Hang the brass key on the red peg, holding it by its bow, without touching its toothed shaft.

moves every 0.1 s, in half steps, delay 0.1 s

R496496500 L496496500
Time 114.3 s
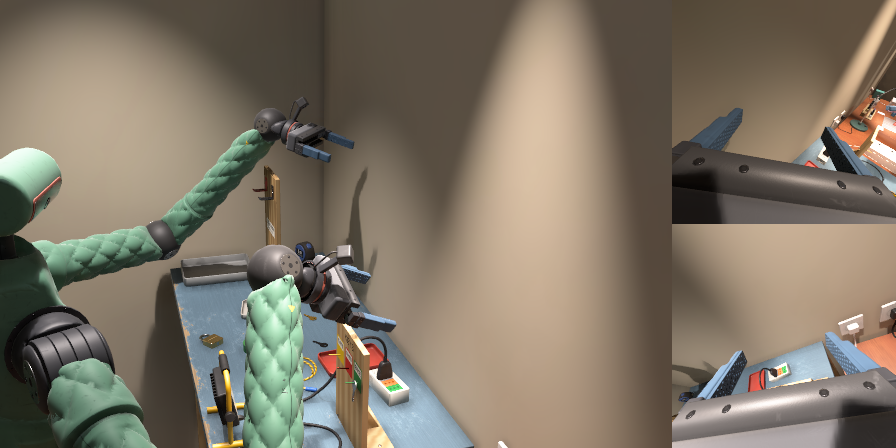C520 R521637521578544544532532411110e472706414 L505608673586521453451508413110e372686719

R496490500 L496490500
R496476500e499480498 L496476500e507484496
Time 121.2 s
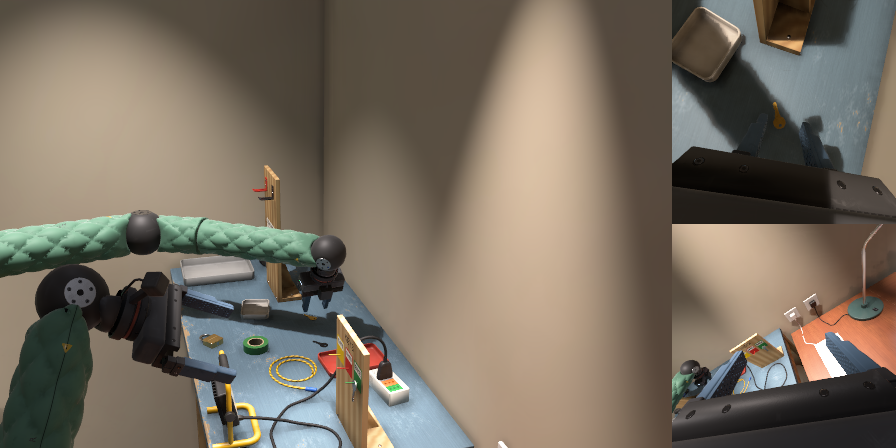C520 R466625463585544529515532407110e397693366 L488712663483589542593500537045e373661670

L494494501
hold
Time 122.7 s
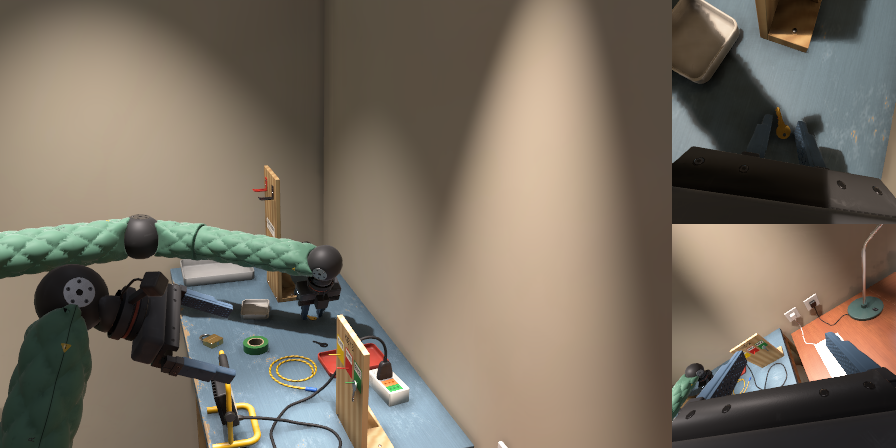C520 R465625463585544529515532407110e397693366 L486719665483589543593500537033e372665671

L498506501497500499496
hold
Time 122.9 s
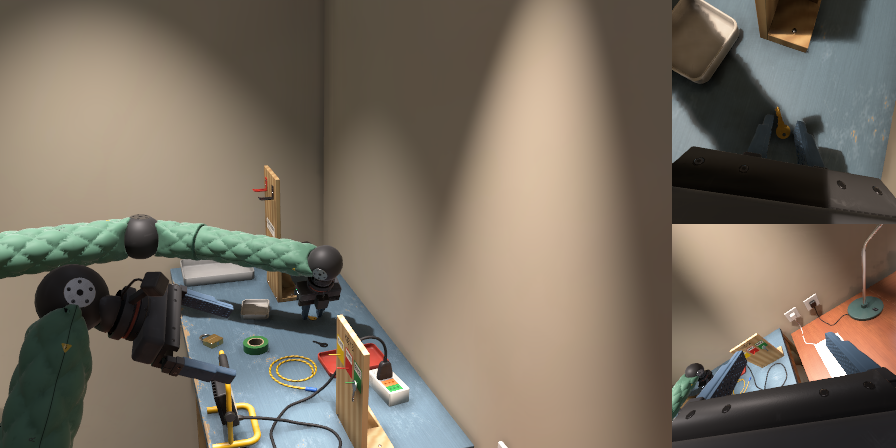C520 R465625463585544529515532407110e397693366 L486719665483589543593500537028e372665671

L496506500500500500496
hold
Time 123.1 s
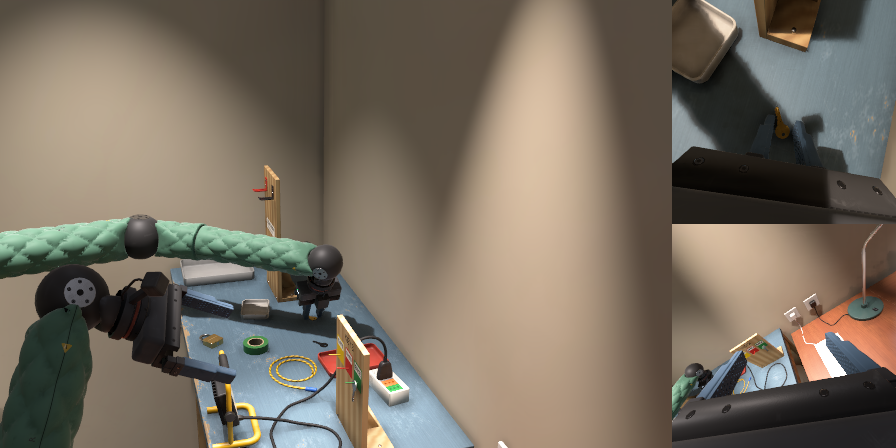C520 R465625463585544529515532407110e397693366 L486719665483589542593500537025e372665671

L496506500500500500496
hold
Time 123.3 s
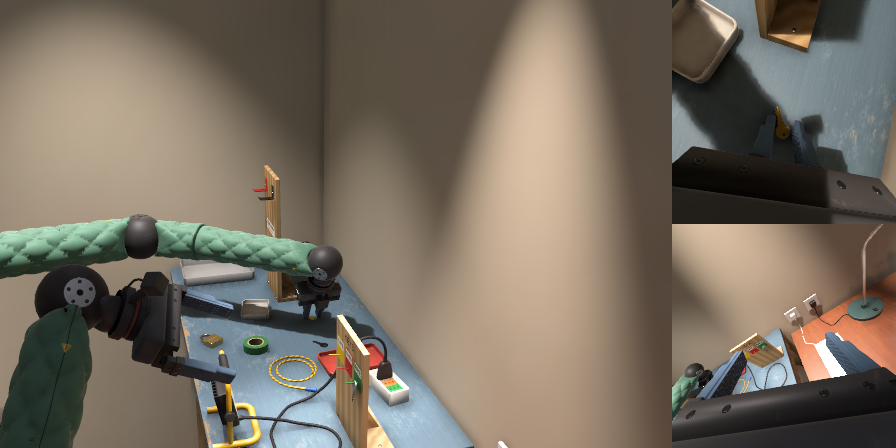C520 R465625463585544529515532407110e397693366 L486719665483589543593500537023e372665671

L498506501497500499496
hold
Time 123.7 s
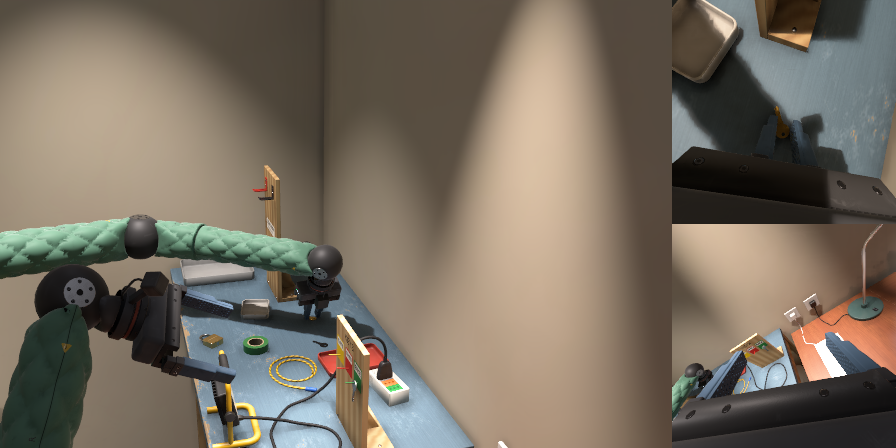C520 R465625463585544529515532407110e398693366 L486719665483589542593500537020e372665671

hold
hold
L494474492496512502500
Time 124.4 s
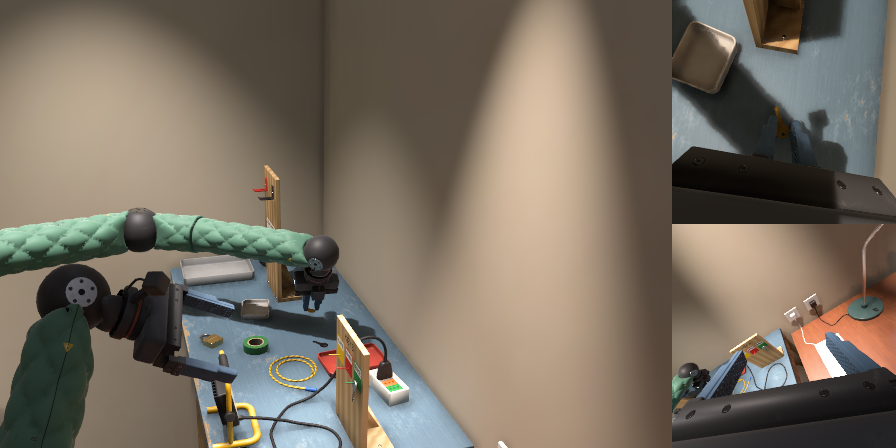C520 R466625463585544529515532407110e398693366 L485710661488590543598505518019e370659674

L495458460490562516500
L495460460493564517500
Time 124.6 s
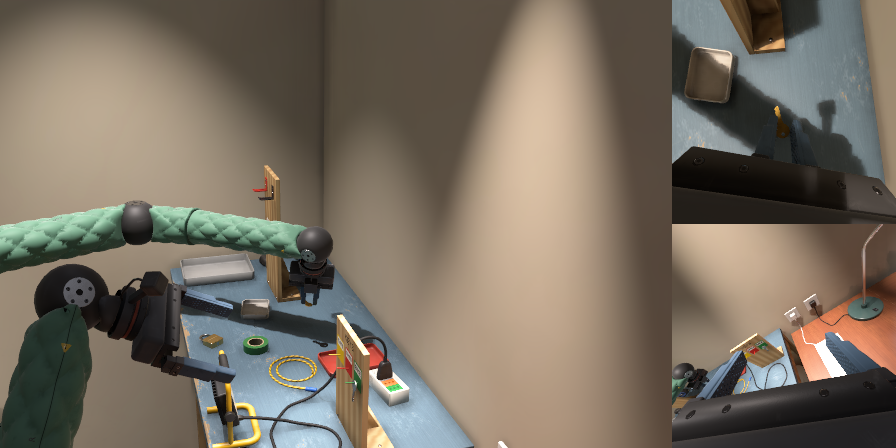C520 R465624462585544529515532407110e397693366 L484704656493591542599511493019e368656676

L493460454495564516500
L493460450497562517500
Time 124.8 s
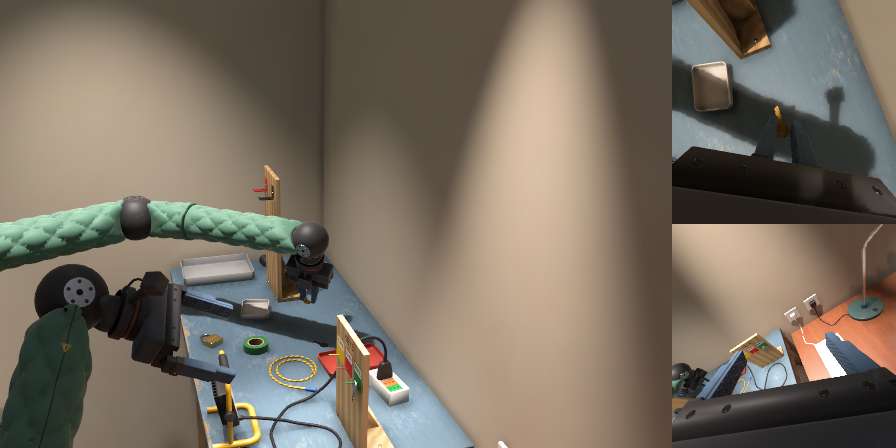C520 R465625463585544529515532407110e397693366 L484700652497591541593517469019e368653676

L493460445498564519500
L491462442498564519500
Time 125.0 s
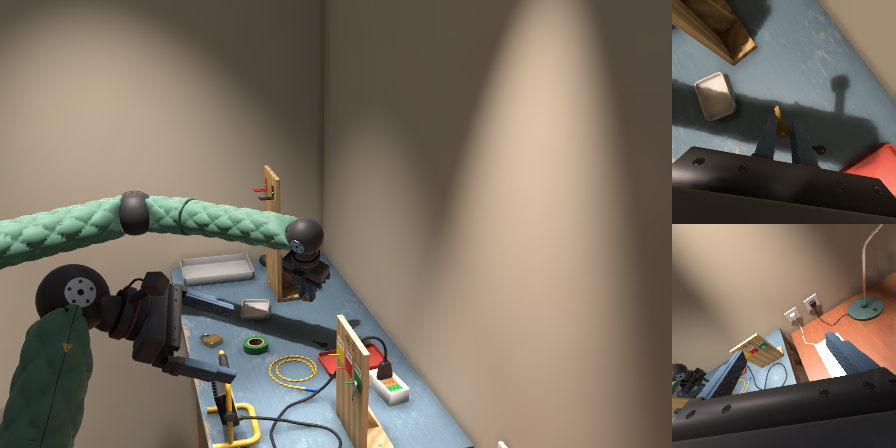C520 R466625463585544529515532407110e397693366 L484697648500592540585521452019e367649677

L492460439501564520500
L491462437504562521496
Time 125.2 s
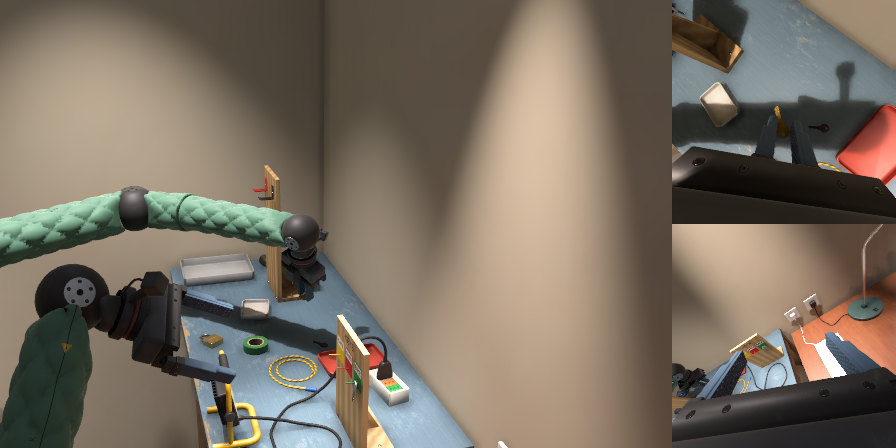C520 R465625463585544529515532407110e397693366 L483692640504592539565528429016e368646676

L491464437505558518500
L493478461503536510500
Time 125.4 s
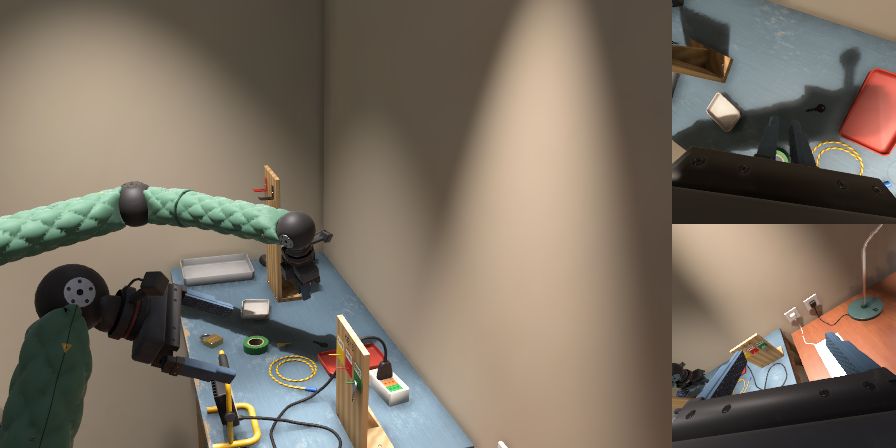C520 R465625463585544529515532407110e397693366 L483689635506592539549532419016e369642675

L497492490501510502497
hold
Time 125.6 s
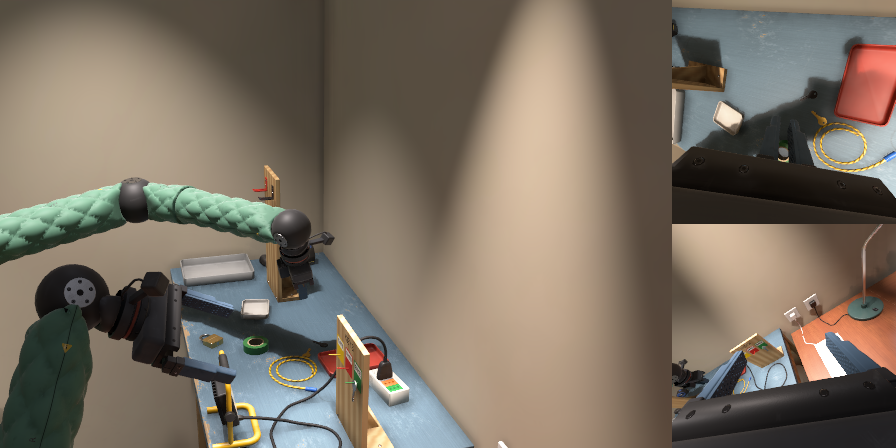C520 R465625462585544529515532407110e398693366 L482685628509591540528536411012e370640674

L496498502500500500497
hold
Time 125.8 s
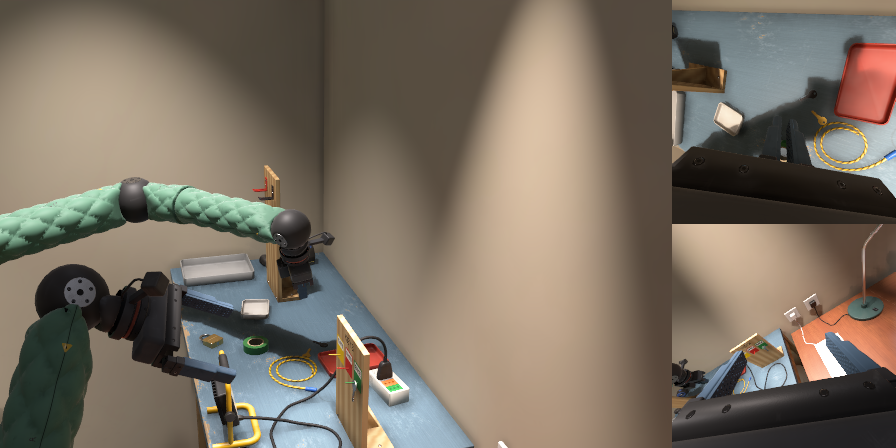C520 R466625463585544529515532407110e398693366 L482685628509591540528536411009e370640674

L496496497500500500511
L499504494499490494500
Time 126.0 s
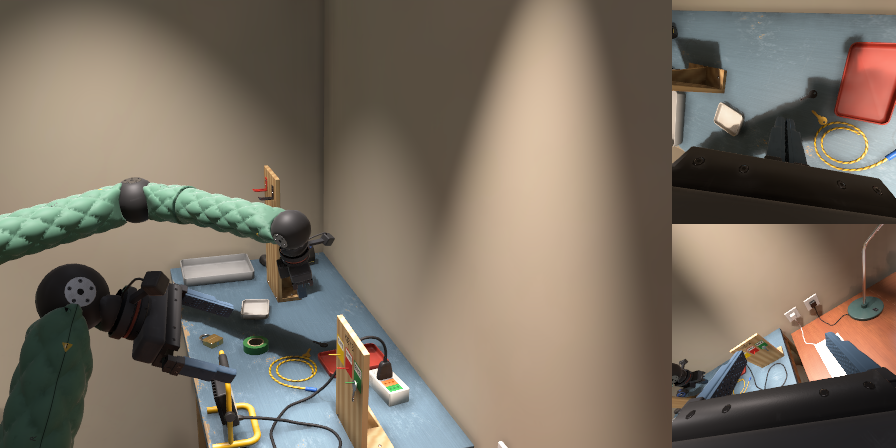C520 R465625463585544529515532407110e398693366 L482685628509591540528536411001e370640674

L503516487497476486515
L505532479495462480500
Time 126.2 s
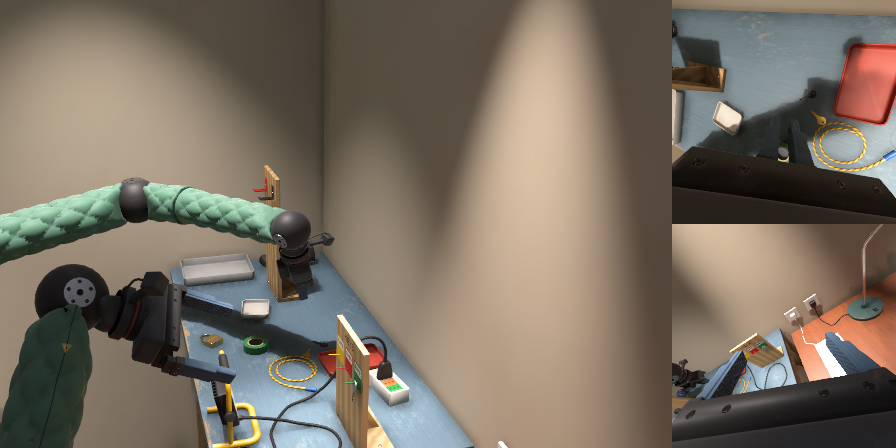C520 R465625462585544529515532407110e397693366 L482686627509591540531536412012e370641674

L506544472493452477508
L506554468491448473500
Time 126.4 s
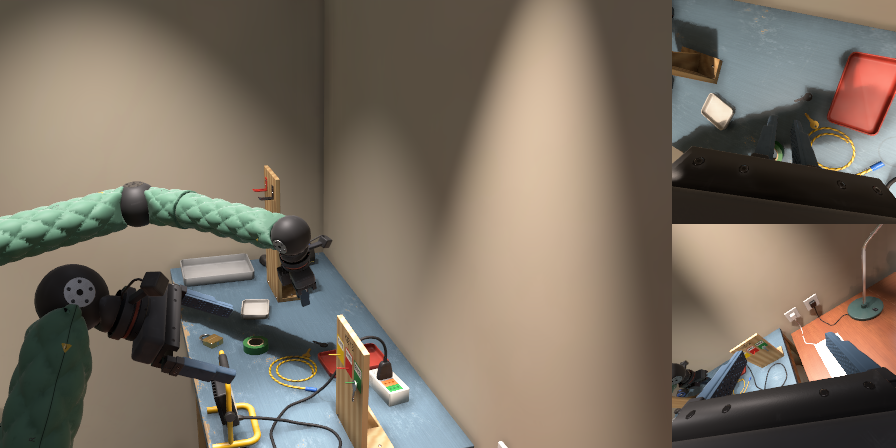C520 R465625463585544529515532407110e397693366 L483689625510591540545531416020e371644673

L506558468493448472500
L504560473493448472500
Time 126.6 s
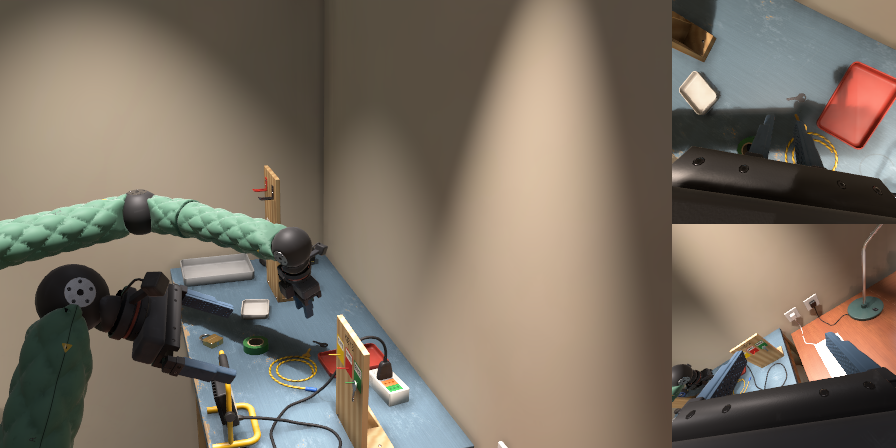C520 R466625463585544529515532407110e398693366 L484695621511591539564523427028e372649671

L503560480491450473500
L504548489492458479500
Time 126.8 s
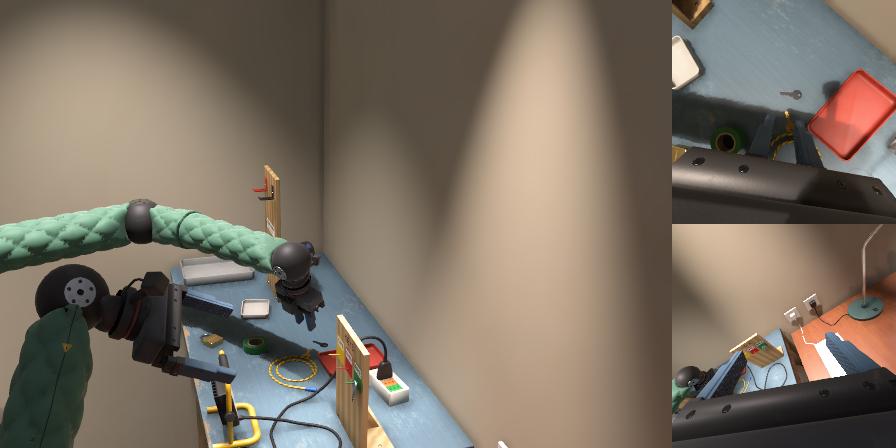C520 R466625463585544529515532407110e398693366 L485703618513591539579514441028e374655670

L501534497495468485503
L498518501497482490500
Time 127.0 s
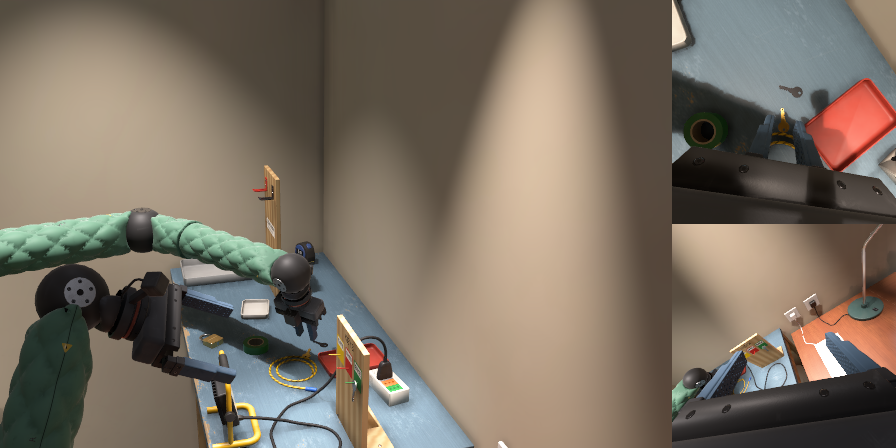C520 R465625463585544529515532407110e398693366 L485709617514591538589505454028e374660669

L498506501499492494500
hold
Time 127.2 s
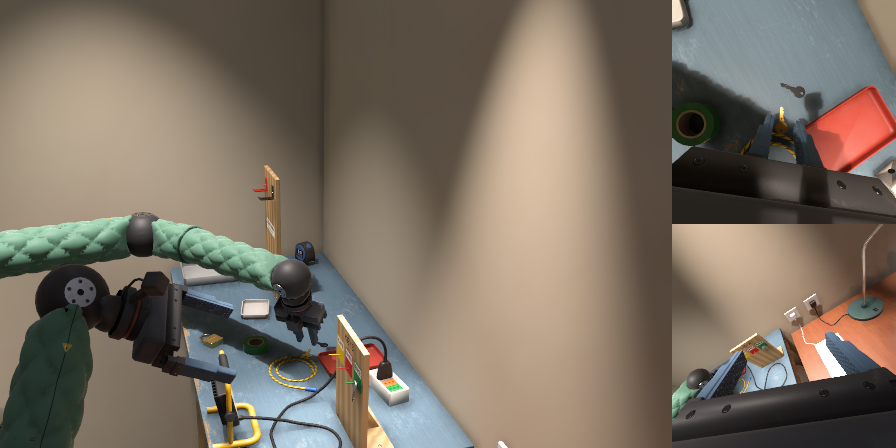C520 R466625463585544529515532407110e398693366 L485711617515591538592502461028e374662669

hold
hold
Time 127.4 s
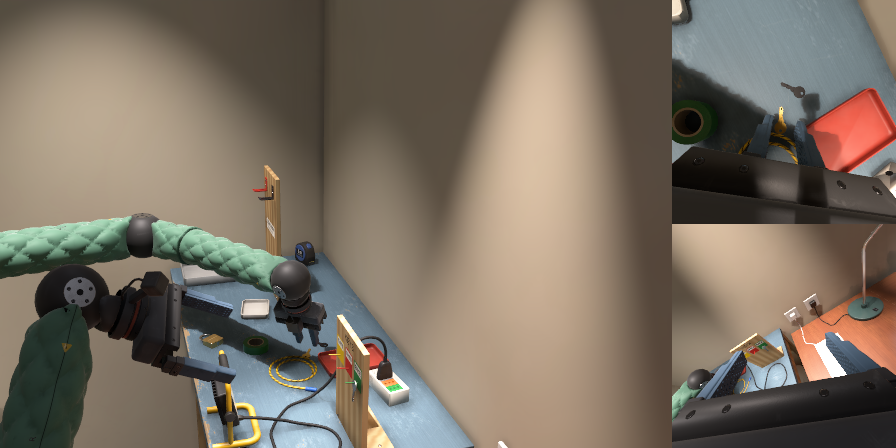C520 R465625463585544529515532407110e398693366 L486711617515591538593500463031e374663669

hold
L496514500
L495532498498500501500
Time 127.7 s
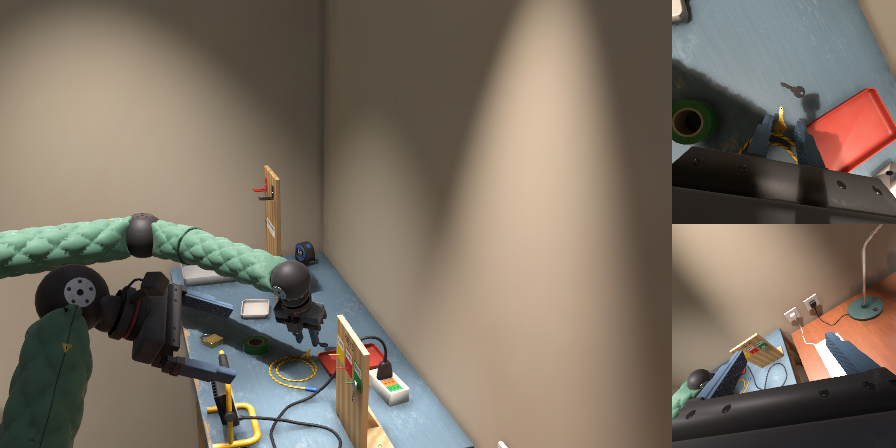C520 R465625463585544529515532407110e398693366 L486711617515591538593500463031e374663669

L496532500
L498520501
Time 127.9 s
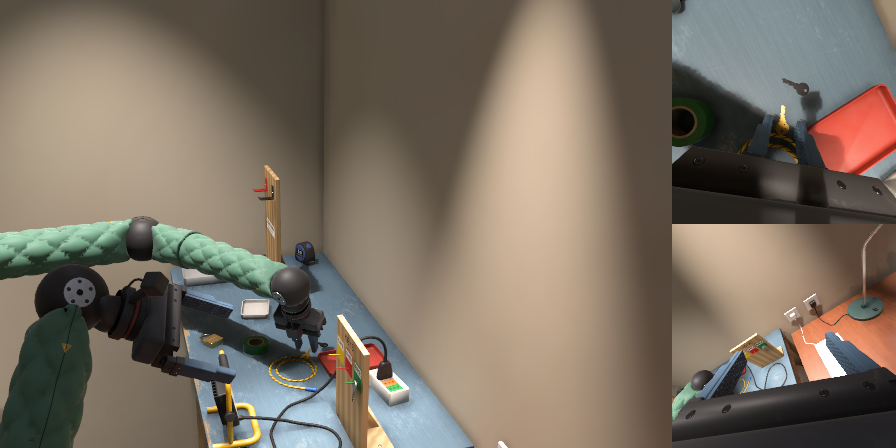C520 R465625463585544529515532407110e398693366 L485716616515592537593500463031e373665669

L498514501
L497510499
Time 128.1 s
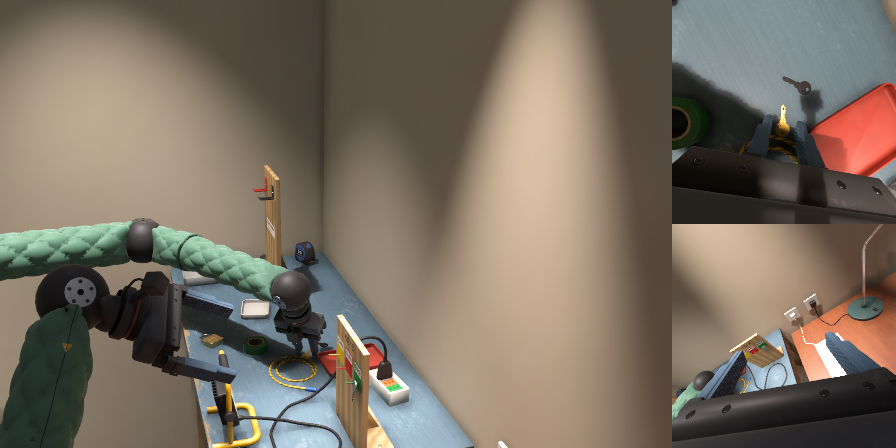C520 R466625463585544529515532407110e398693366 L485718616515592537593500463031e373666669

hold
hold
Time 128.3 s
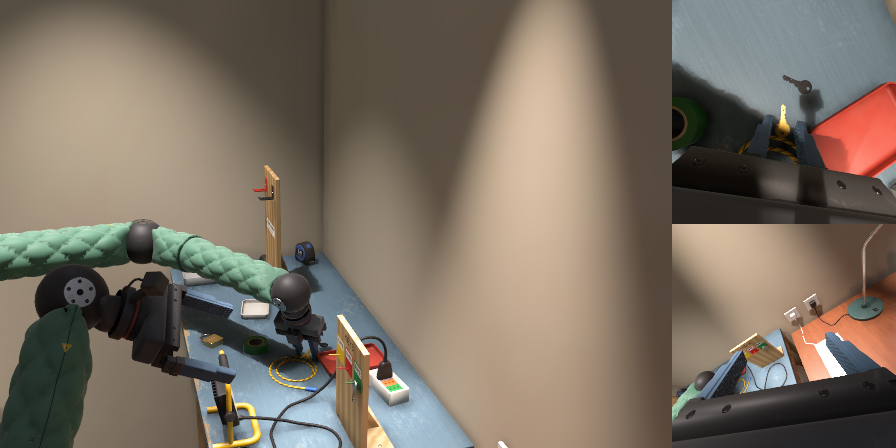C520 R465624463585544529515532407110e398693366 L485719616515591538593500463030e373667669

L496502500500500500496
hold
hold
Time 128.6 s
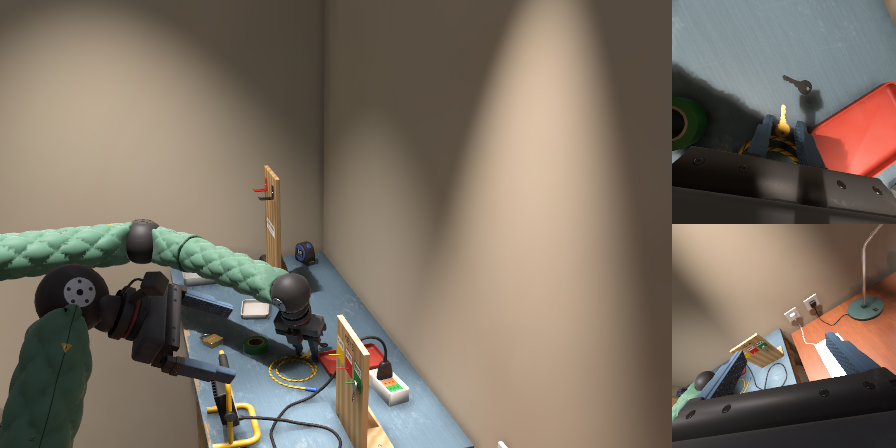C520 R465625463585544529515532407110e398693366 L485719616515591538593500463030e373667669

L498502501498500501496
hold
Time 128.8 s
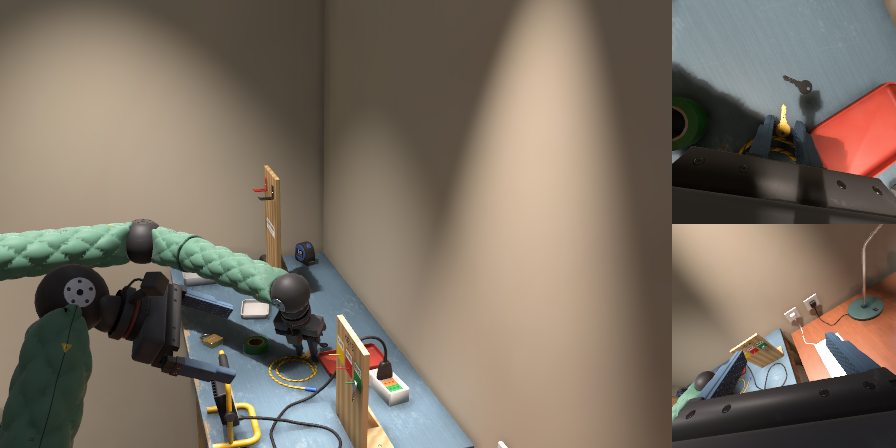C520 R465625463585544529515532407110e398693366 L485719616515591538593500463027e373667669

L498502501500500500496
hold
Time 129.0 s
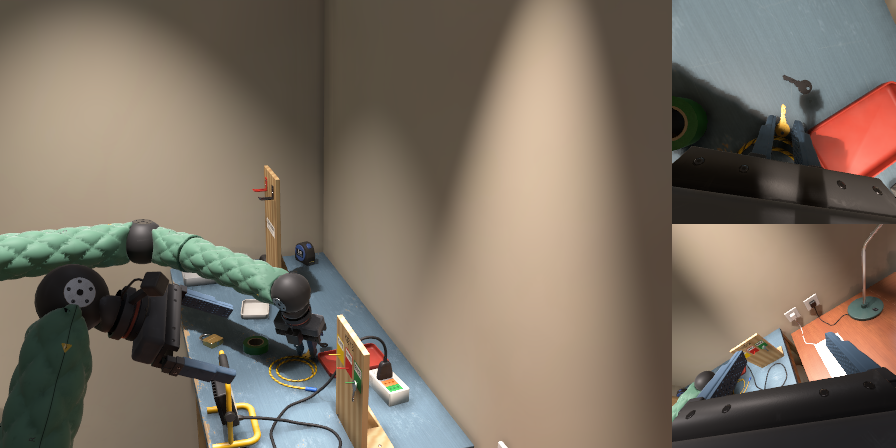C520 R465625463585544529515532407110e398693366 L485719616515592537593500463023e373667669

L496502502500500500496
hold
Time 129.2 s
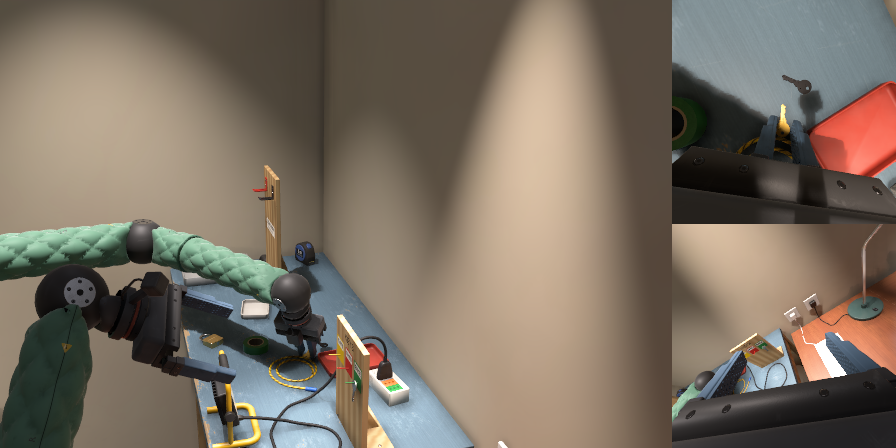C520 R465625463585544529515532407110e398693366 L486719616515591538593500463020e374667669

L496502502500500500496
hold
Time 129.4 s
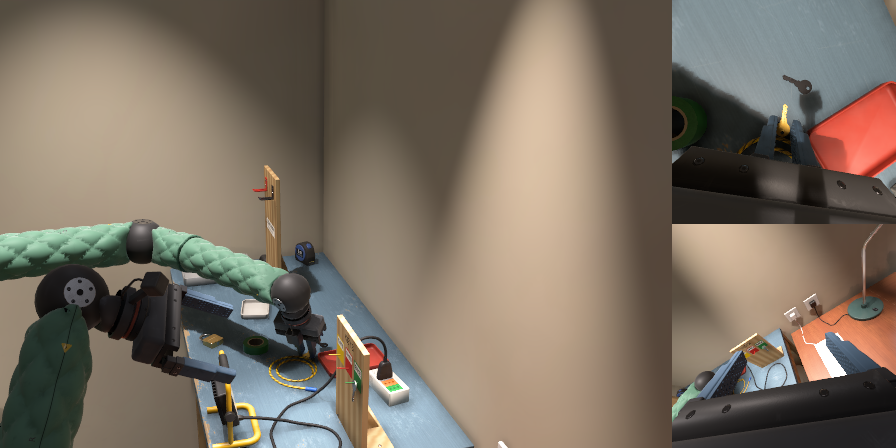C520 R465625463585544529515532407110e398693366 L485719616515591538593500463019e373667669

hold
L497468499501508502500
L497436499500520504500
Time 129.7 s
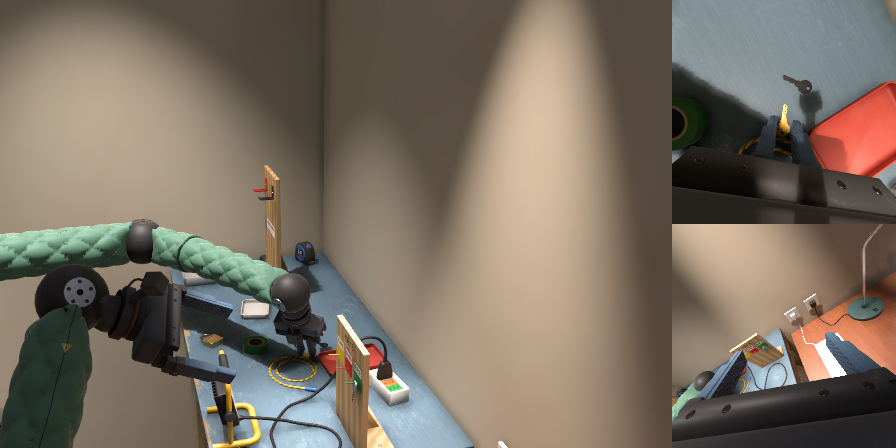C520 R465625463585544529515532407110e398693366 L485719616515591538593500463019e373667669

L496416493503538505500
L495418485505556509500
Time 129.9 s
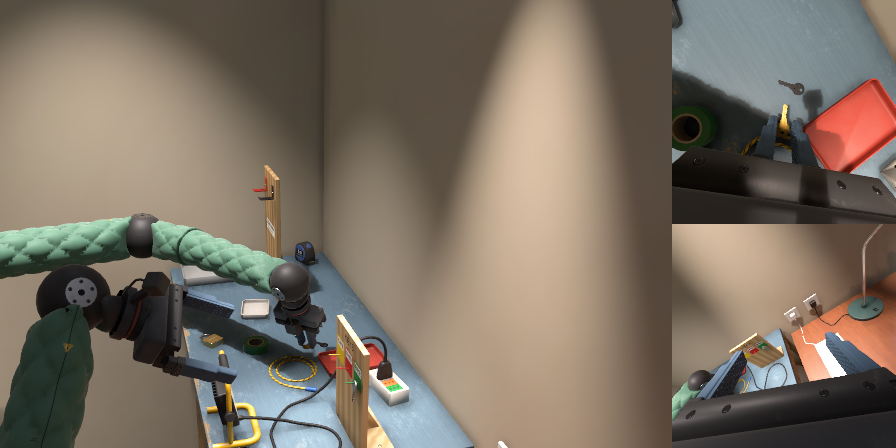C520 R466625463585544529515532407110e398693366 L486711616517592536588502453019e373663670

L495428480508562512500
L494442479509562513500
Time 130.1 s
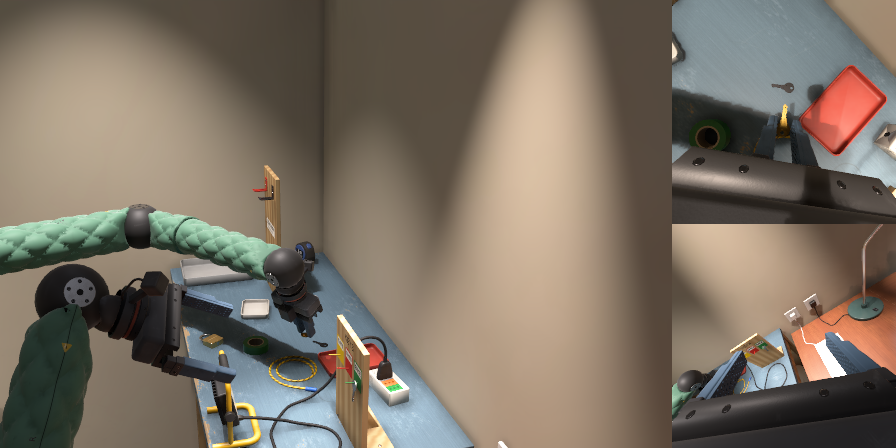C520 R465624463585544529515532407110e398693366 L485702614522591534574507434019e372657672

L493448477511562512500
L492448475511562512500
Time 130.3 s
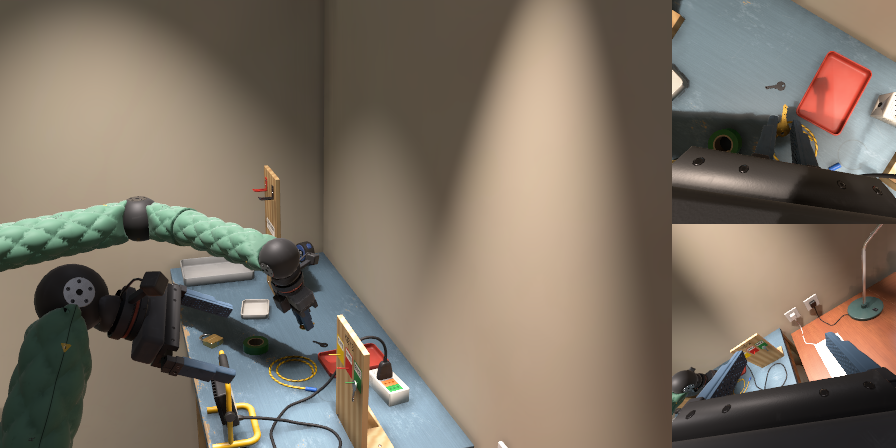C520 R465625463585544529515532407110e397693366 L485696611525591532556513418019e372652672

L492448471513562513500
L490450467515560512500
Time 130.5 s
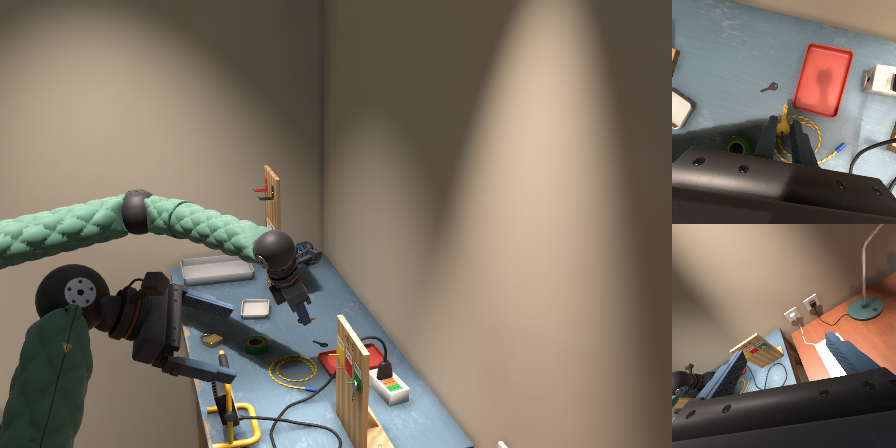C520 R466625463585544529515532407110e398693366 L484691609528591530535520408019e371648673

L490450462518560513500
L492450462520560512500
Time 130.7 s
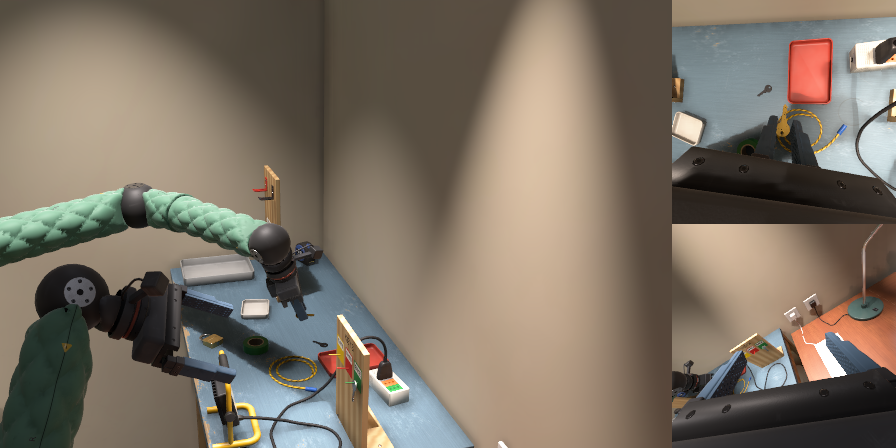C520 R465625463585544529515532407110e398693366 L483686605531590529511527404019e371644673

L491456455521560514500
L492458453522560513500
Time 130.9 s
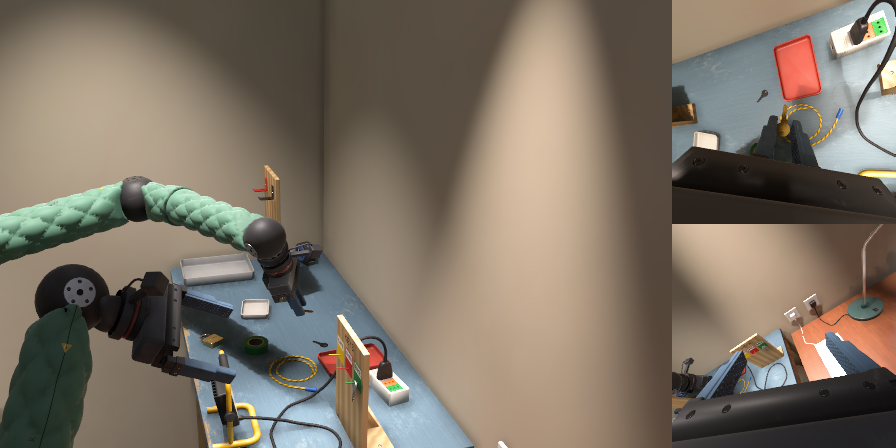C520 R465625463585544529515532407110e398693366 L482681600533590529488535407019e372639671

L493460450526558511500
L491462446528558511500
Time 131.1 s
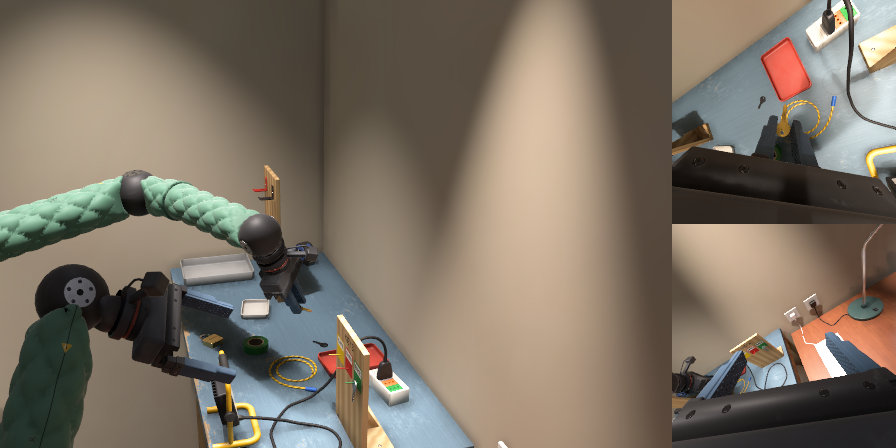C520 R465625463585544529515532407110e398693366 L482678596535589529471540413019e373634669

L491466442527556509500
L493470438530556510500
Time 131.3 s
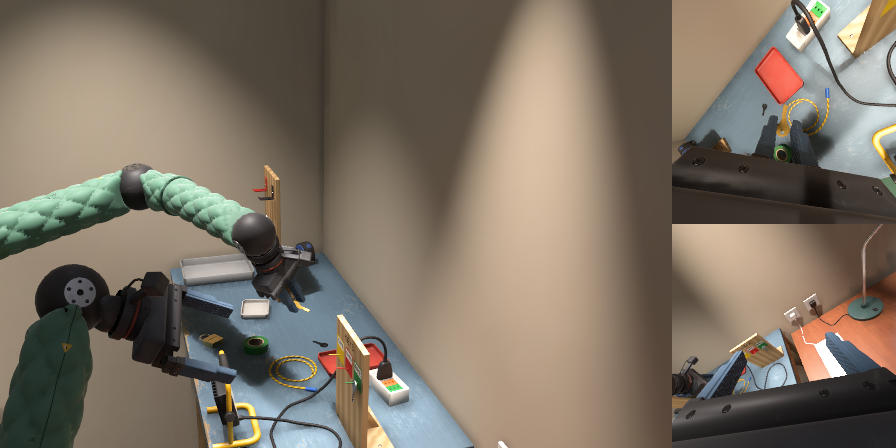C520 R466625463585544529515532407110e398693366 L481673588539587531447549431019e374629666

L496474435531556509500
L497478432530554507500
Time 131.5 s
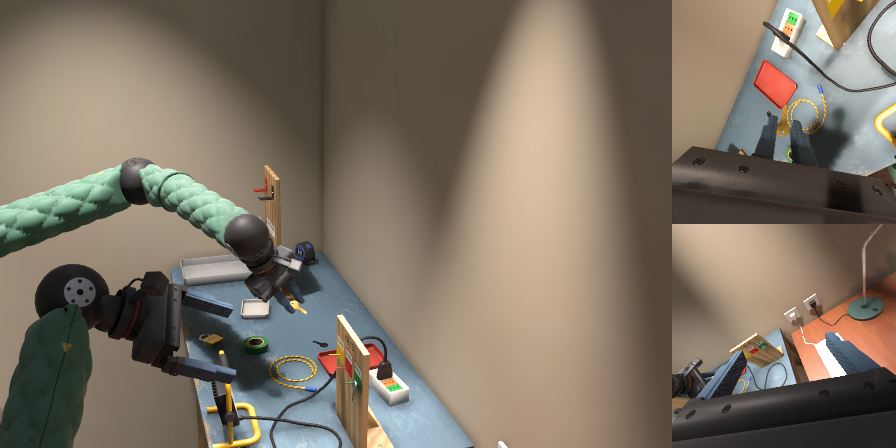C520 R465625463585544529515532407110e398693366 L481670581543584533432554450019e376624662

L499482431532554506500
L501486428534556505500e526462444
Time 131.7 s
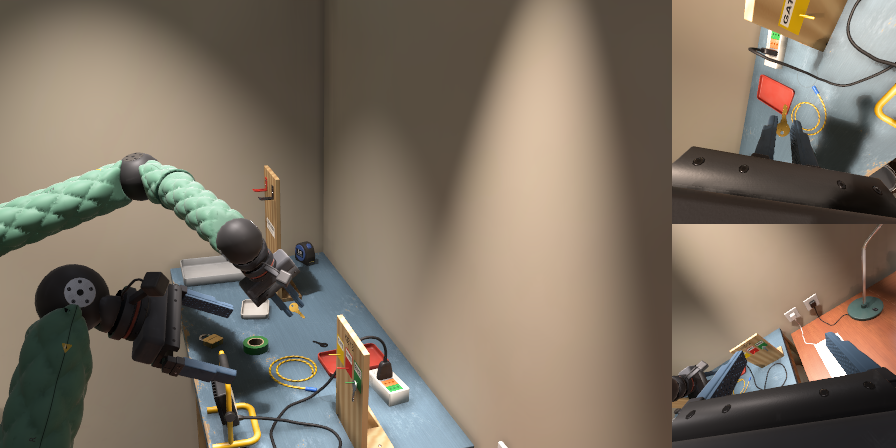C520 R466625463585544529515532407110e398693366 L481668573547582533422556472019e378620658

L503492427534554505500e526466442
L505498426536554504500
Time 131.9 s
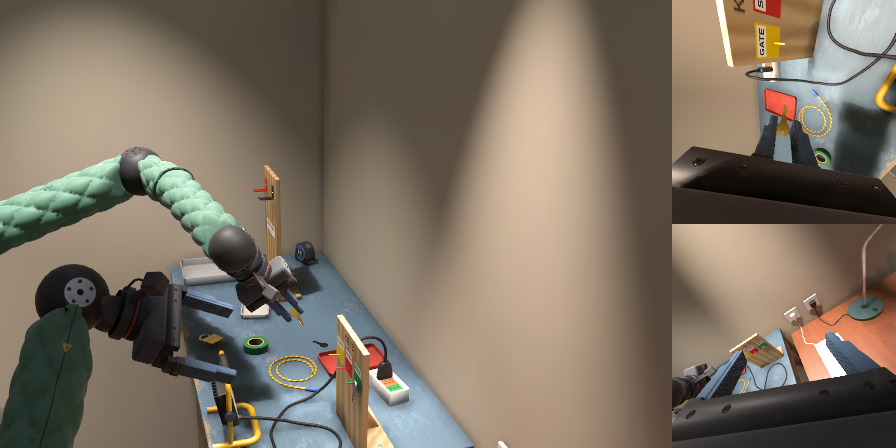C520 R466625463585544529515532407110e398693366 L481667565553578534418557497019e380615653

L506506428536552504500
L508508428536552504500
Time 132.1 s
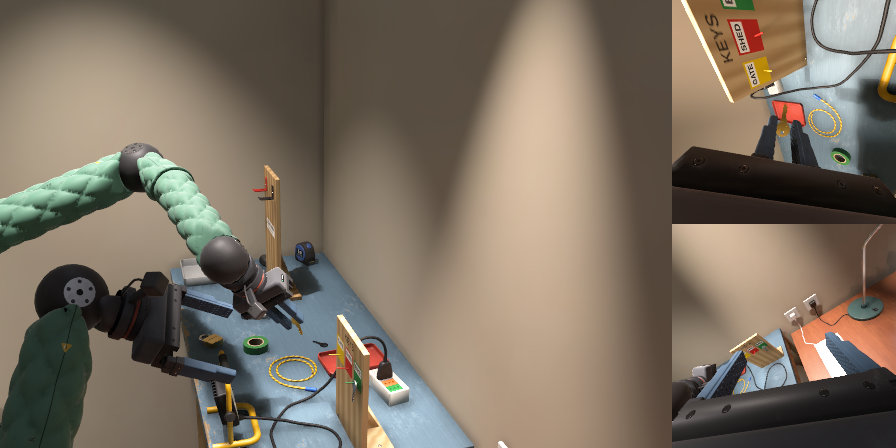C520 R465625462585544529515532407110e398693366 L482668557558574533419554522019e383611647

L513514433538550503500
L517520435538552503500
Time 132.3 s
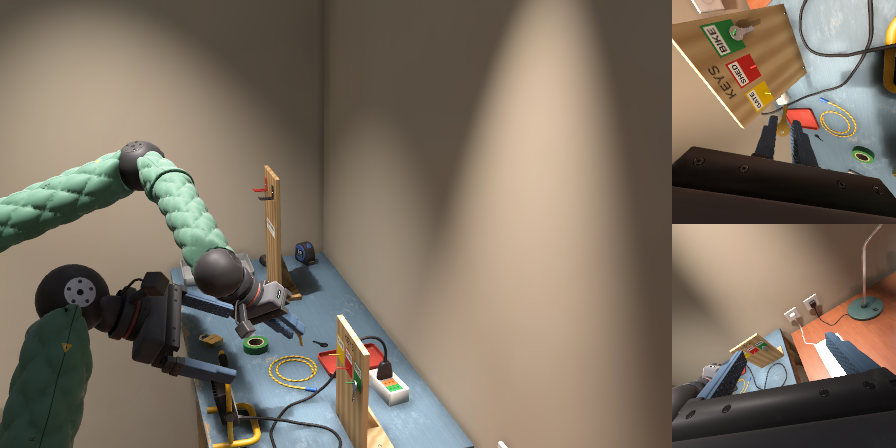C520 R466625463585544529515532407110e398693366 L484670549563571531424548545019e385608641

L520526443539552502500
L523532452539550502500
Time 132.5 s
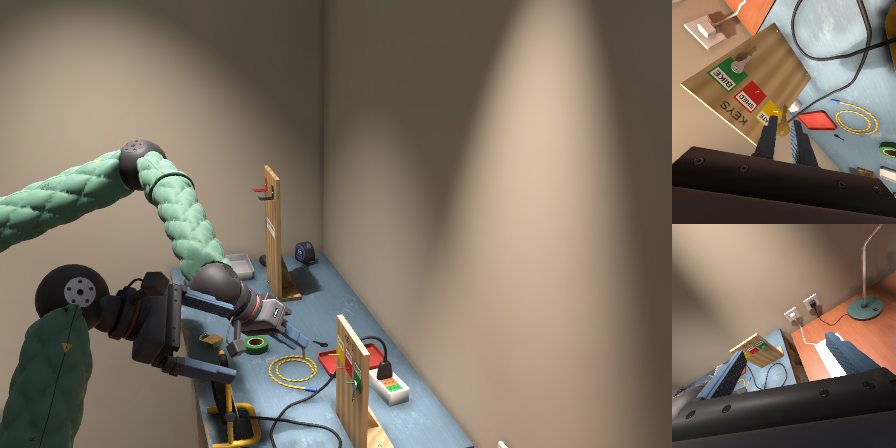C520 R465625463585544529515532407110e398693366 L486672542568567529435538566019e387606635

L525538465540548504500
L526542476540546504500
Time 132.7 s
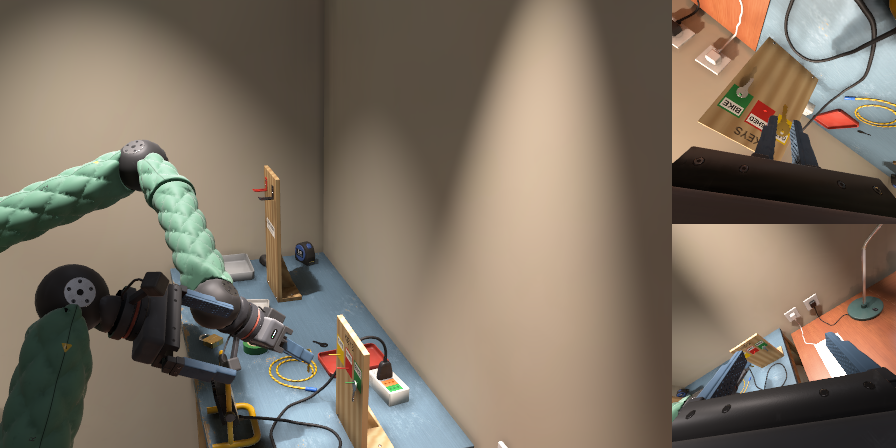C520 R465625463585544529515532407110e398692366 L489677537573564525449526582019e388605630

L523536488533538503500
L519526497523528502500
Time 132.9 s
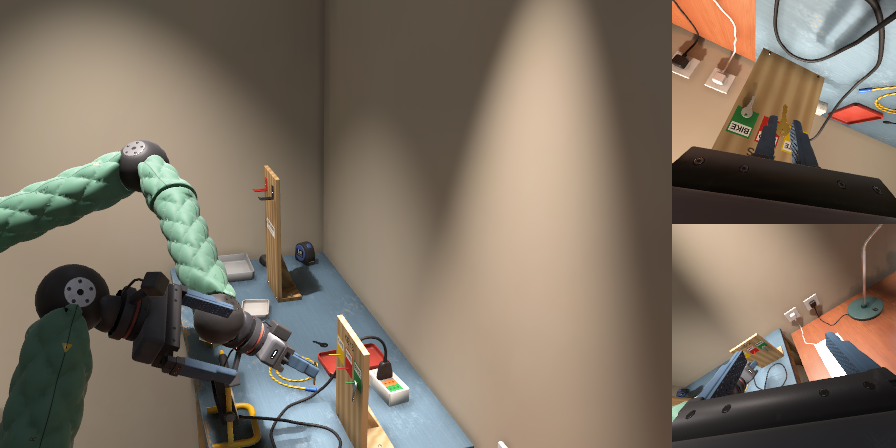C520 R466625463585544529515532407110e398692366 L492682535576561523463512592019e390605626

L510514502513516500500
L501504502507506501500
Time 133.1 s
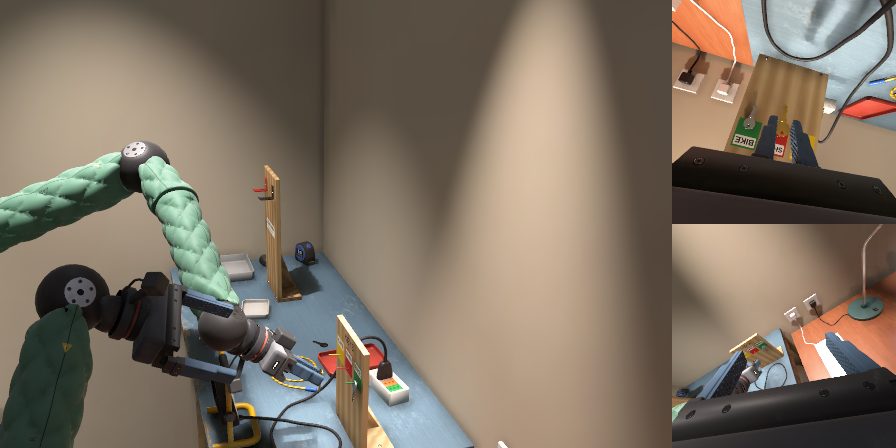C520 R466625463585544529515532407110e398692366 L494684535577560520471505596019e390605625

hold
L497498499500500500500
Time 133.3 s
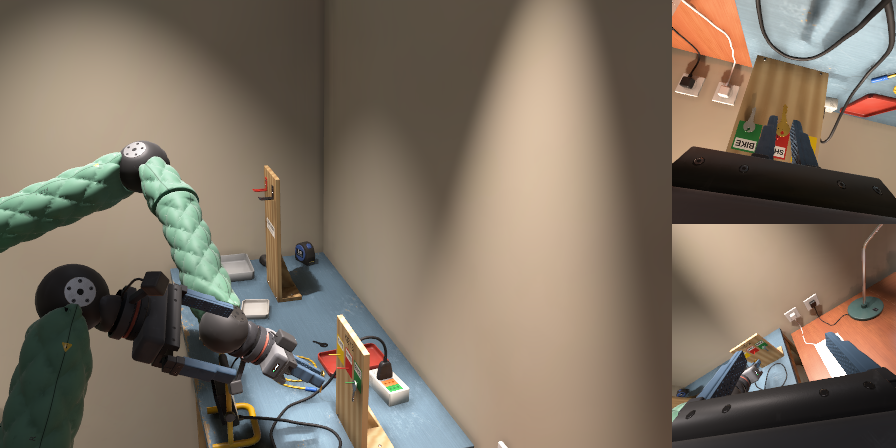C520 R465625463585544529515532407110e398692366 L495685535578560520473503596019e390604624

hold
hold
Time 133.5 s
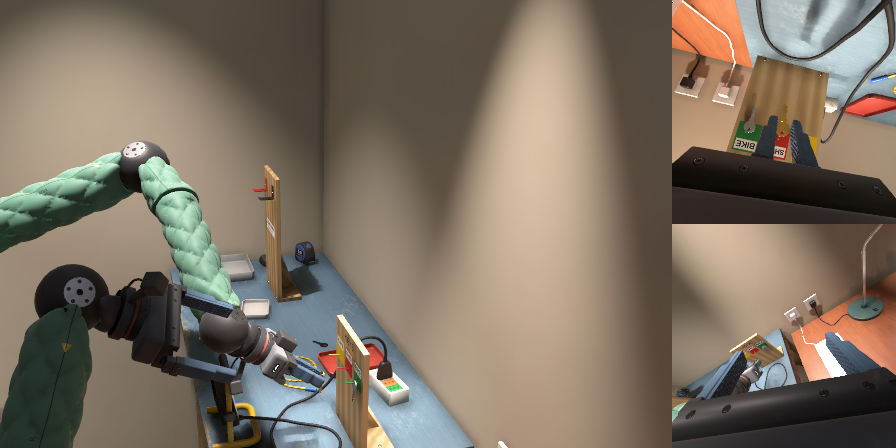C520 R465625462585544529515532407110e398692366 L495685535578560520473503596019e390604624

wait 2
L508488503
L521480505
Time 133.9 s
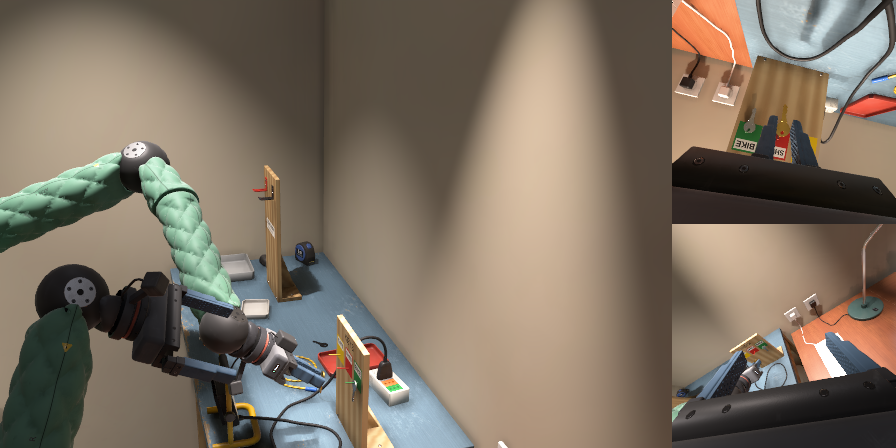C520 R465625463585544529515532407110e398692366 L495685535578560520473503596019e391605624

L521484505
L513490504
